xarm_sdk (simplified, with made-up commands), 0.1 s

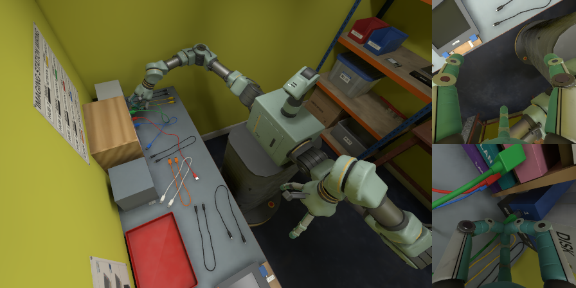R 560 -533 890, 55 -4 -83, 34 -90 26, 0, tips 0 -7 134, 6 4 130, -7 7 134. L 270 334 1126, 0 0 -100, 0 -100 0, 142, tips 0 82 147, 71 -41 147, -71 -41 147. Base. Camera 630 328 1714, -34 -45 -82, -86 49 9
right.set_servo_cartesian([560.1, -533.3, 889.9, 162.4, -29.0, 29.4])
right.set_gripper_position(1)
right.move_thumb(0.0, -7.3, 133.6)
right.move_index(6.0, 4.1, 130.0)
right.move_middle(-7.0, 6.7, 134.2)
left.set_servo_cartesian([270.1, 333.8, 1125.8, -179.8, -0.1, 0.0])
left.set_gripper_position(850)
left.move_thumb(0.0, 82.0, 146.6)
left.move_index(71.1, -41.1, 146.5)
left.move_middle(-71.1, -41.0, 146.5)
base.move(0.0, 0.0, 0.0)

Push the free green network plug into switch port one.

right.set_servo_cartesian([559.6, -533.9, 889.4, 162.8, -28.4, 28.6])
right.set_gripper_position(0)
right.move_thumb(0.0, 1.7, 127.5)
right.move_index(0.9, 1.0, 126.9)
right.move_middle(4.0, -2.3, 125.1)
left.set_servo_cartesian([270.0, 333.8, 1125.8, -179.8, -0.1, 0.0])
base.move(-0.2, 0.0, 0.0)
